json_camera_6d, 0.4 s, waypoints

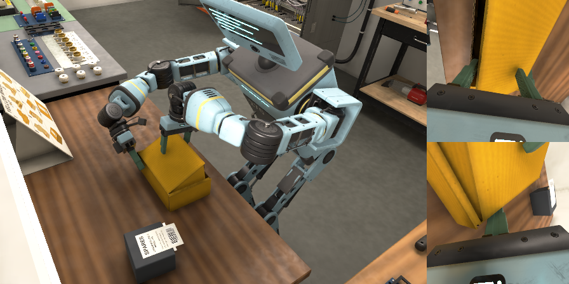R -251 85 1190, 52 86 -3, 25 -18 -95, 0. L -133 19 1179, -18 82 55, -81 19 -55, 75. Base. Camera 1688, 5 -77 -63
{"right": {"position": [-0.251, 0.085, 1.190], "rotation": [0.818, -0.483, 0.312, 0.254, -0.183, -0.950], "gripper": 0.000}, "left": {"position": [-0.133, 0.019, 1.179], "rotation": [0.550, 0.548, -0.630, -0.814, 0.185, -0.550], "gripper": 0.075}, "base": [0.000, 0.000, 0.000]}

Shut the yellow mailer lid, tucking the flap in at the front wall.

{"right": {"position": [-0.251, 0.084, 1.190], "rotation": [0.817, -0.482, 0.315, 0.260, -0.179, -0.949], "gripper": 0.000}, "left": {"position": [-0.129, 0.028, 1.193], "rotation": [0.550, 0.550, -0.629, -0.803, 0.142, -0.578], "gripper": 0.088}, "base": [-0.001, 0.000, 0.000]}
